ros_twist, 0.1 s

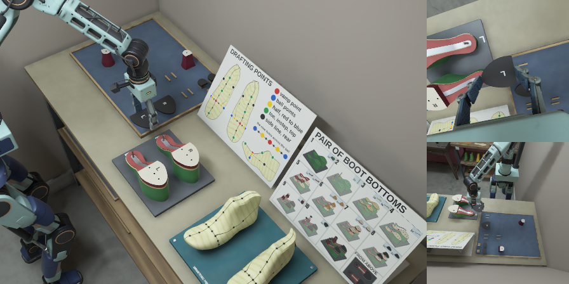R 499 -252 123, 1 1 -100, 1 100 1, 87. Base. Camera 8 -1260 1323, 39 50 -77, 79 -61 1

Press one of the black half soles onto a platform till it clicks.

twist: {linear: {x: -0.096, y: -0.212, z: 0.059}, angular: {x: 0.00, y: 0.00, z: 0.00}}
gripper: {position: 0.074}
cmd_vel: {linear: {x: 0.000, y: 0.000}, angular: {z: 0.00}}
